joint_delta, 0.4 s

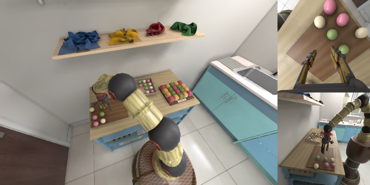R joints -31 26 29 78 0 47 71, 583 326 949, 0 -1 -100, 65 76 -1, 56. Torso joints 256. Base. Camera 52 173 1742, 61 -19 -77, -29 -96 0

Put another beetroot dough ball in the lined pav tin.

R417551477442504527575500
